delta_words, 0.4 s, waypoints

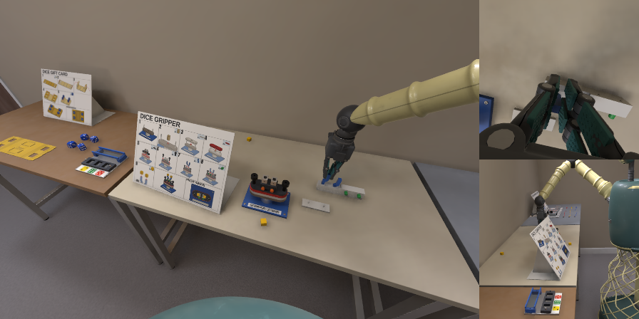R 351 519 533, -1 100 0, 95 1 -31, 11. Base. Camera 604, 0 65 76, 100 0 0

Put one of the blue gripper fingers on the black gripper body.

R left 101 up 81 near 30 tipaway 0 close 5 B500500500
